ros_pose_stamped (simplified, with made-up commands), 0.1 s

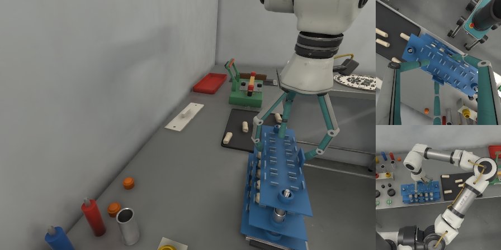R 435 -138 149, 2 -11 -99, -8 99 -11, 75, tips 0 -33 198, 45 20 199, -45 20 199. Base. Camera 488 263 414, 35 -78 -52, -92 -40 -2
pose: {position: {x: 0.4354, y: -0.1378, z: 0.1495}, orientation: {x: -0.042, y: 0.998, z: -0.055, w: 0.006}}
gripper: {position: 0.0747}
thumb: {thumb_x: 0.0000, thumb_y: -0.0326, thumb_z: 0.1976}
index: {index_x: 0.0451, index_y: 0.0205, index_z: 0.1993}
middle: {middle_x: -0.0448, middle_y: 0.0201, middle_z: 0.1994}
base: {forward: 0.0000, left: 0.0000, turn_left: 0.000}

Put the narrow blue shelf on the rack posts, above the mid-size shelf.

pose: {position: {x: 0.4356, y: -0.1370, z: 0.1423}, orientation: {x: -0.042, y: 0.998, z: -0.055, w: 0.006}}
gripper: {position: 0.0598}
thumb: {thumb_x: 0.0000, thumb_y: -0.0330, thumb_z: 0.1984}
index: {index_x: 0.0306, index_y: 0.0170, index_z: 0.1982}
middle: {middle_x: -0.0301, middle_y: 0.0178, middle_z: 0.1983}
base: {forward: 0.0000, left: -0.0001, turn_left: 0.000}
